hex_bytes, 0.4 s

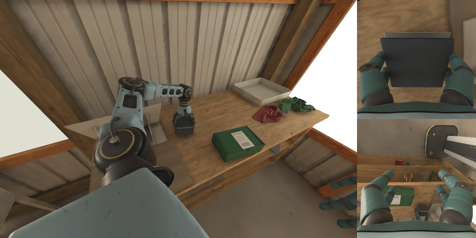R 416 366 82, -19 98 5, -85 -14 -51, 85, tips 19 -51 131, 19 51 131, -19 51 131, -19 -51 131. L 35 547 568, 2 99 -11, -99 1 -10, 112, tips 19 68 129, 19 -66 130, -19 -67 130, -19 69 129. Base. Head 60 42. Camera 1483, 0 67 74, 100 0 0

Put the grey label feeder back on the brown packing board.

8008008008008008003C480080080080080080080080080080080080080A7F77257A5813B85140800800800800800800800800800800800800800800800800800
